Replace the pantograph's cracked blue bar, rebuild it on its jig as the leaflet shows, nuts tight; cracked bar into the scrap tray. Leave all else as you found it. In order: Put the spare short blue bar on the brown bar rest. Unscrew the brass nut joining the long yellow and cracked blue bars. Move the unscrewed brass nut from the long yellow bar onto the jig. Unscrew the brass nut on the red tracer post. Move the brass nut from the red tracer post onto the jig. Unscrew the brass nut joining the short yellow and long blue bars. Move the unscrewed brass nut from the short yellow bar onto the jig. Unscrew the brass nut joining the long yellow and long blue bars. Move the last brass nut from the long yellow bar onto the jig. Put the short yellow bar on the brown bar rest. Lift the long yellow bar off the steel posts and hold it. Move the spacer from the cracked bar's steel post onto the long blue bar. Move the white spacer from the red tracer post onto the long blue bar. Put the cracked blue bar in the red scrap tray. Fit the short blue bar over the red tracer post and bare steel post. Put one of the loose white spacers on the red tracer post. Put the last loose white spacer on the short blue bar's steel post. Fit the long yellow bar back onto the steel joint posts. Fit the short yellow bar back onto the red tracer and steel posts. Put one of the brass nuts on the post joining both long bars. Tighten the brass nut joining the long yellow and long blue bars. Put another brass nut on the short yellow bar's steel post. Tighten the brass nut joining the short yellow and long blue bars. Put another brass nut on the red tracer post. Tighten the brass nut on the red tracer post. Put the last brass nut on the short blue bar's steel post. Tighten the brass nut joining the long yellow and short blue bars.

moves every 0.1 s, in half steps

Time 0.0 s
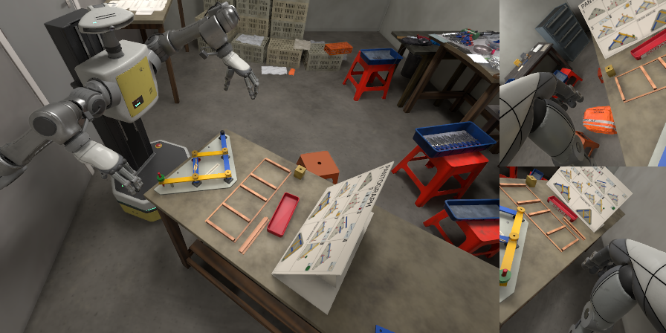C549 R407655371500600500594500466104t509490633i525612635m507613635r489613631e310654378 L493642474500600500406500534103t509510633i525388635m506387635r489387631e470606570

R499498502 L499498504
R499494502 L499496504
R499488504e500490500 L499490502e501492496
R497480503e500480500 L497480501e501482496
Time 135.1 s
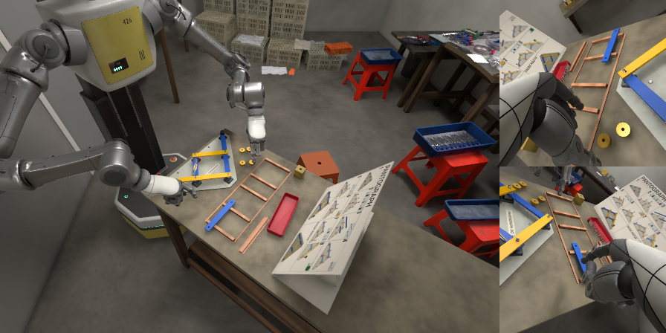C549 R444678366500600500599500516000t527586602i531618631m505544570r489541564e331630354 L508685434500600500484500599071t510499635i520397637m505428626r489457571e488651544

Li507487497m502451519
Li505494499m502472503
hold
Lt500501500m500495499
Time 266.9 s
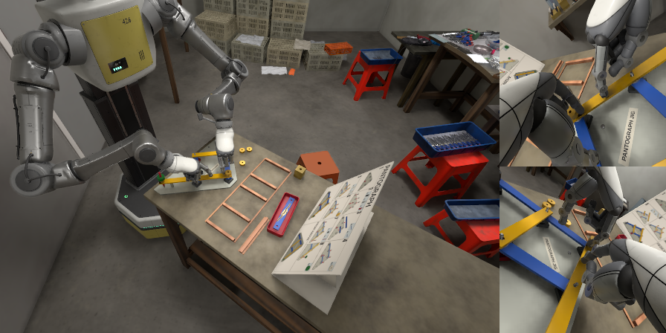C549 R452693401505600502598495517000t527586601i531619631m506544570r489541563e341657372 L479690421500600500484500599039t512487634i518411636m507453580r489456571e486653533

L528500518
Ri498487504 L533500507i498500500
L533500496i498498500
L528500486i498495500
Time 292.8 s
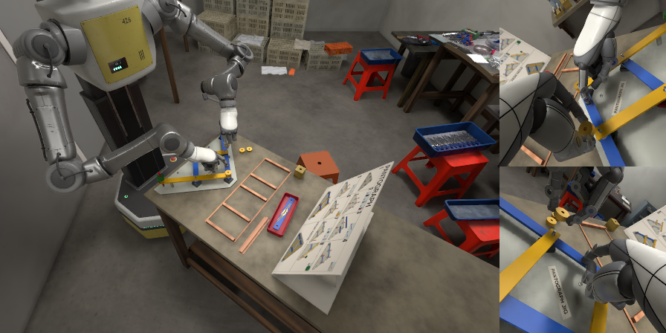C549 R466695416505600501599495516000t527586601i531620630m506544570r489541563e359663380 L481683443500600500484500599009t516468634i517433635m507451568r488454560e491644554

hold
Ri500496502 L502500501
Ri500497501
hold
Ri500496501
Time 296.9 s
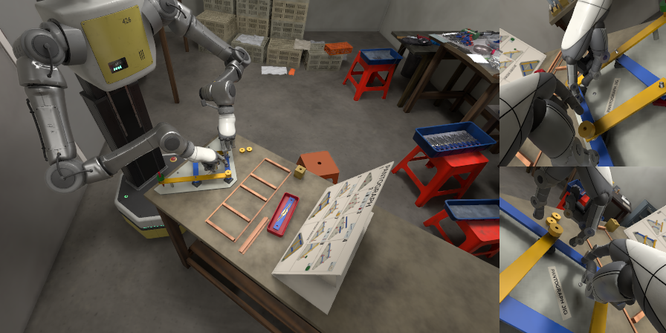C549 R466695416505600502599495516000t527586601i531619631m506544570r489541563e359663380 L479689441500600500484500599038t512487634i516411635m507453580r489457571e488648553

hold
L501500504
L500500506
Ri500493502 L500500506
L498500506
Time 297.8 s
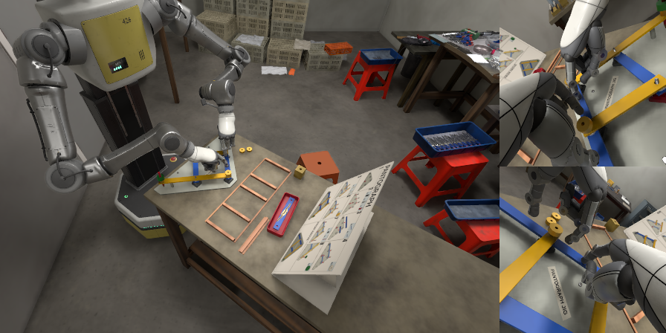C549 R466695416505600501599495516000t527586601i531619631m506544570r489541563e359663380 L479689443500600500484500599038t512487634i516411635m507453580r489457571e488648555

L499502508
L497500508
L494500511
Ri499492503 L482500517
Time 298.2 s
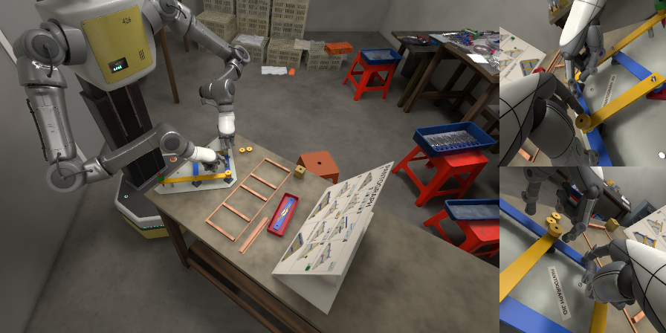C549 R466695416505600502599495516000t527586601i531619631m506544570r489541563e359663380 L478690445500600500484500599038t512487634i516411635m507453580r489457571e487648557

L474500521
L475500523
L483500526
L495500528i500505500
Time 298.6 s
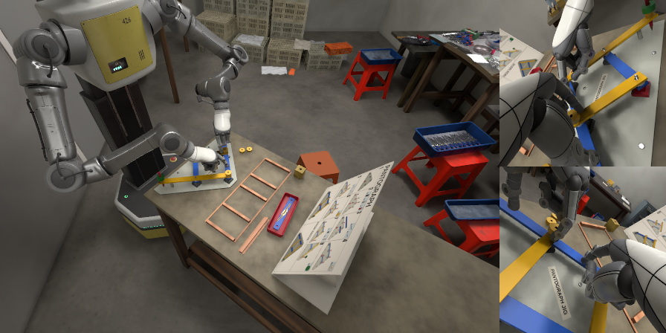C549 R466695416505600502599495516000t527586601i531619631m506544570r489541563e359663380 L474689450500600500484500599040t512487634i516408635m507453580r489457571e485650561

L508500526i500506500
L520500523
L528500516i499504500
L532500505i498500500
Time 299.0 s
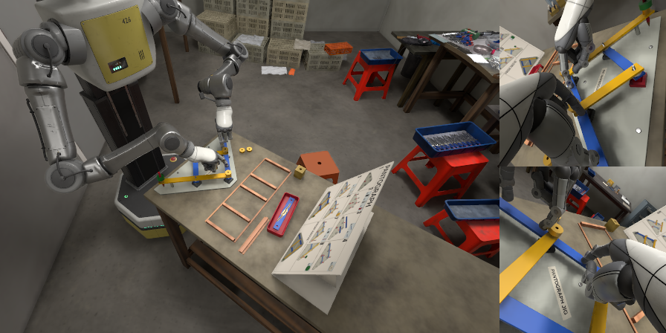C549 R466695416505600501599495516000t527586601i531619631m506544570r489541563e359663380 L476689455500600500484500599036t512487634i518416635m507453580r489457571e485647566

L532500494
L526500486i498495500
L518500477i499493500
L505500472i499492500
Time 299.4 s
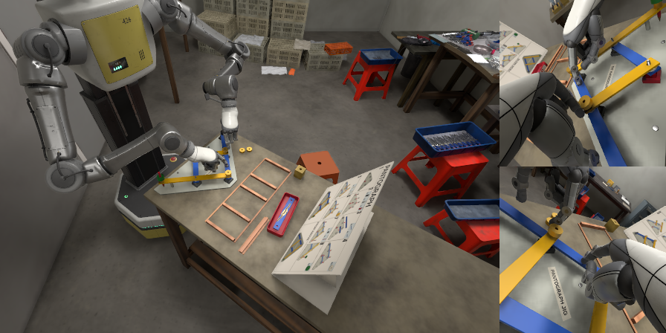C549 R466695416505600501599495516000t527586601i531618631m506544570r489541563e359663380 L482690452500600500484500599036t512487634i516417635m507453580r489457571e487645564

L493500472i500492500
Ri499492502 L480498477i500493500
L472498484i502496500
L468500494i502500500
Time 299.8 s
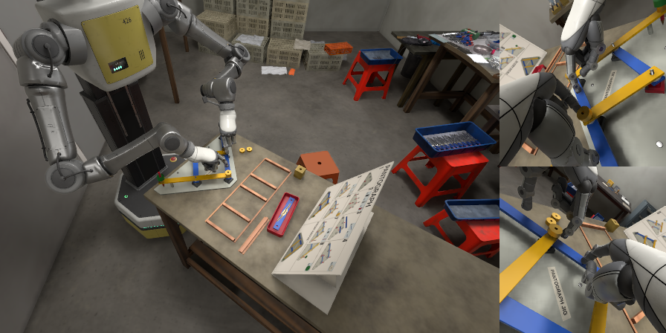C549 R466695416505600502599495516000t527586601i531618631m506544570r489541563e359663380 L479690448500600500484500599041t512487634i514406635m507453580r489457571e487648559

Ri499492502 L469500504
Ri499492503 L474498514i501505500
Ri499491503 L484498522i501505500
Ri499490503 L495500526i501506501
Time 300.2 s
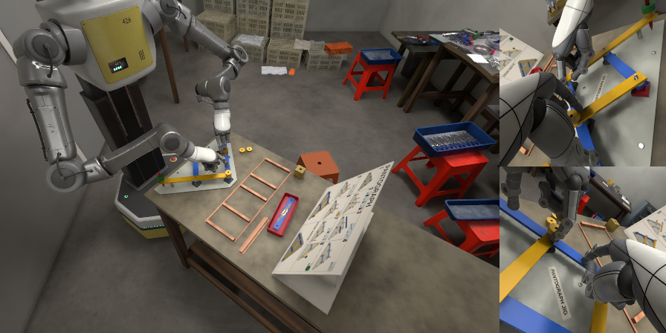C549 R466695416505600502599495516000t527586601i531619630m506544570r489541563e359663380 L474689450500600500484500599041t512487634i517406635m507453580r489457571e485650561

Ri499491503 L506500525i500507501
L520500523i499507500
Ri499490504 L528500516
L534500505
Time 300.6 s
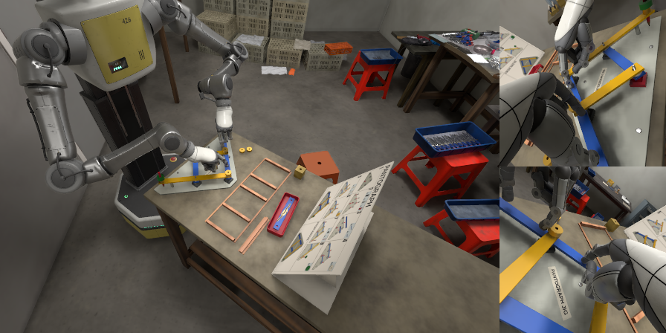C549 R466695416505600501599495516000t527586601i531619630m506544570r489541563e359663380 L476690455500600500484500599036t512487634i517416635m507453580r489457571e485647566

L532500494i499498500
L526500486i499495500
L517500476i499493500
L505500472i499492500e510500472
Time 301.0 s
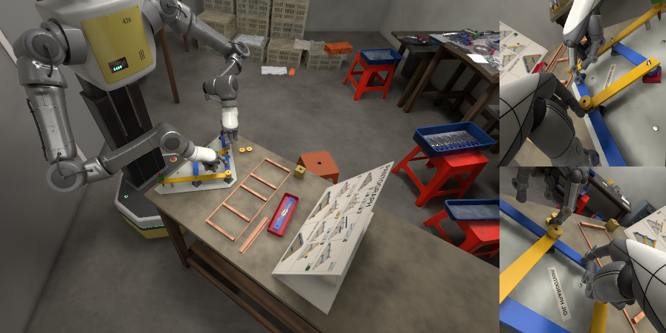C549 R466695416505600501599495516000t527586601i531618631m506544570r489541563e359663380 L482690452500600500484500599035t512487634i516417635m507453580r489457571e487646564

L493498470i499492500e506506468
L482498466i500493500e501514465
L479498470i501496500e499516466
Ri499492503 L486498480e499510478
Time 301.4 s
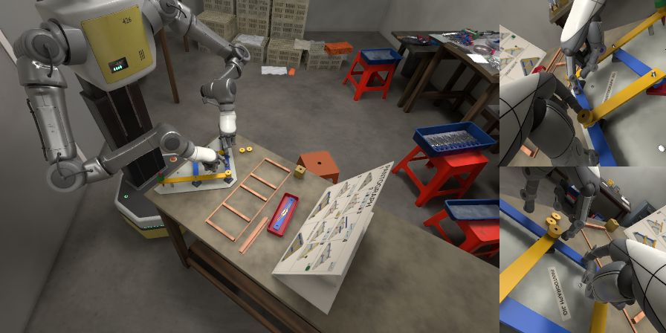C549 R466695416505600502599495516000t527586601i531618631m506544570r489541563e359663380 L479690446500600500484500599040t512487634i515408635m507453580r489457571e488648558

Li501502500e501502492
Li500503500
Li500503500
hold
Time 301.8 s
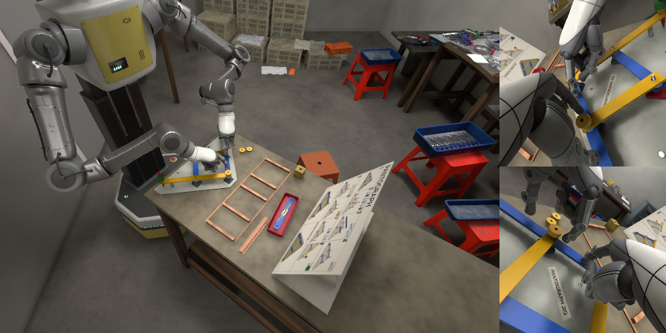C549 R466695416505600502599495516000t527586601i531619631m506544570r489541563e359663380 L479690445500600500484500599039t512487634i516411635m507453580r489457571e488648557

hold
Ri499492502
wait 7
Ri499491503
hold
hold
hold
hold
hold
hold
Ri500491504
hold
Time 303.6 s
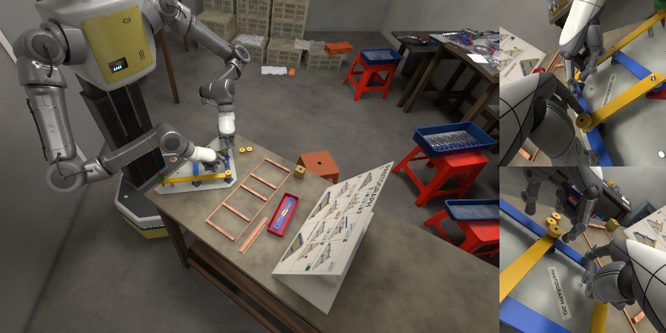C549 R466695416505600502599495516000t527586601i531619631m506544570r489541563e359663380 L479690445500600500484500599039t512487634i516411635m507453580r489457571e488648557

hold
Ri499492503 L491500508
Ri499493502 L477500518
L473500523
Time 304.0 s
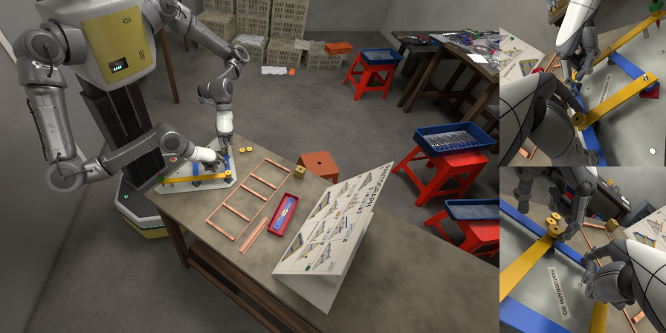C549 R466695416505600502599495516000t527586601i531619631m506544570r489541563e359663380 L476690447500600500484500599040t512487634i516408635m507453580r489457571e487649558

L477500524
Ri499492503 L487502527i501504501
Ri499491503 L499500529i500506501
L513500525i500506500
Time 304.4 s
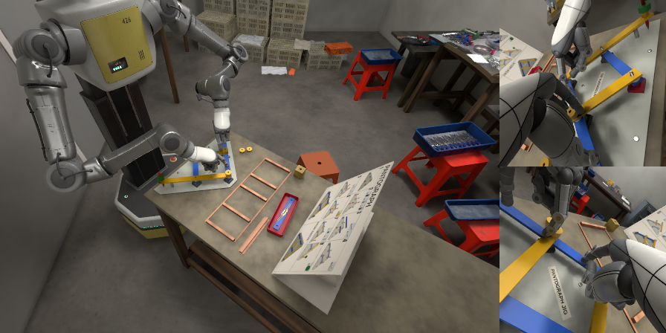C549 R466695416505600502599495516000t527586601i531619631m506544570r489541563e359663380 L474690453500600500484500599038t512487634i517411636m507453580r489457571e485649563

L523500520
L530500512
L534500501
Ri499491502 L531500489i498497500
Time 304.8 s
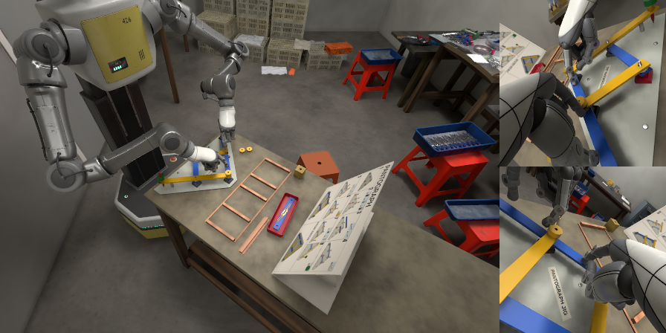C549 R466695416505600501599495516000t527586601i531619631m506544570r489541563e359663380 L480690454500600500484500599035t512487634i517417635m507453580r489457571e486646567

L523500480i498495500
L513500475i499493500
L501498473i500492500
L487498475i500493500
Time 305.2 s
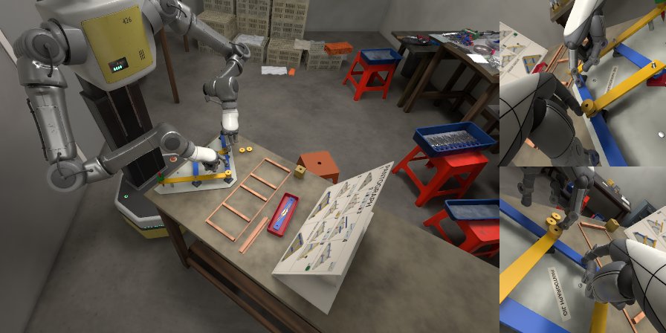C549 R466695416505600502599495516000t527586601i531618631m506544570r489541563e359663380 L482690450500600500484500599038t512487634i515412635m507453580r489457571e488645562

L476500477i501494500
Ri499492503 L469498485
L466498495i502501501
L470500509i502503501
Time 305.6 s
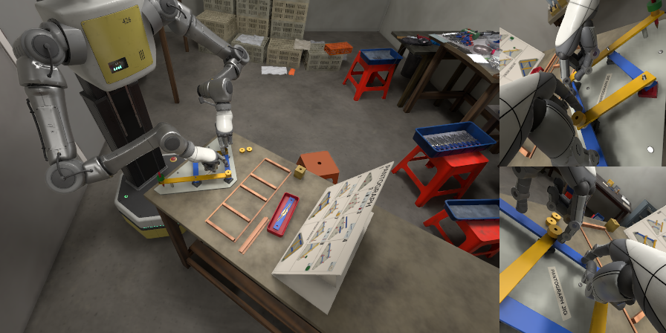C549 R466695416505600502599495516000t527586601i531619631m506544570r489541563e359663380 L475690447500600500484500599041t512487634i516406635m507453580r489457571e486649559

Ri499490504 L477500520i501504501
Ri499490504 L487500525i501505500
L499500527i500505500
L512500527
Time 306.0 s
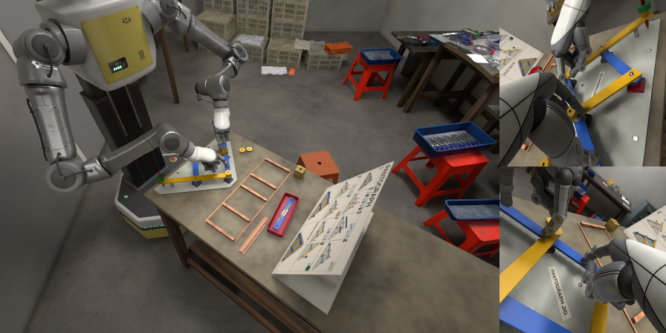C549 R466695416505600502599495516000t527586601i531619631m506544570r489541563e359663380 L474690453500600500484500599039t512487634i517411636m507453580r489457571e485649563

L522500522
L532498513
L535498501i498499499
L533500490i498497499
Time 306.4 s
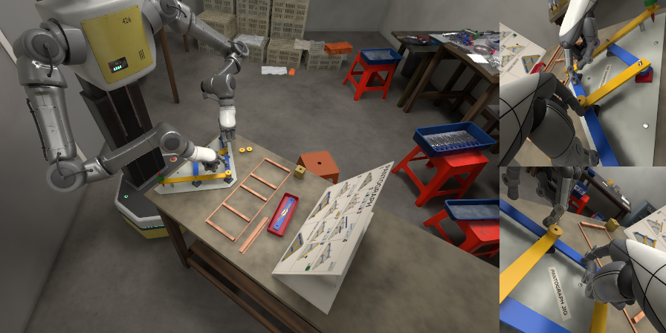C549 R466695416505600501599495516000t527586601i531618631m506544570r489541563e359663380 L480690455500600500484500599036t512487634i517415635m507453580r489457571e486645567

L524500479
L511500472i499495500
L499500470
L486500474i500496500
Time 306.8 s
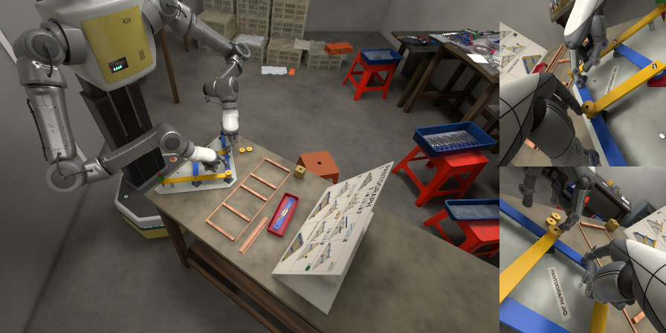C549 R466695416505600502599495516000t527586601i531618631m506544570r489541563e359663380 L482690449500600500484500599038t512487634i515412635m507453580r489457571e488646562

Ri499491502 L475498479
L468498487i501498500
Ri499492502 L465500499
L467500510i502503501
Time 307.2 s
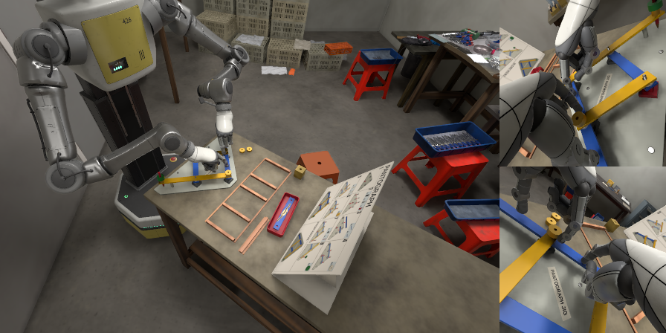C549 R466695416505600502599495516000t527586601i531618631m506544570r489541563e359663380 L476690447500600500484500599040t512487634i515407635m507453580r489457571e486649558

Ri499491503 L474500521
L489500528i501505501
L501498530i500503500e501486530
Ri499490504 L512500527e505480529
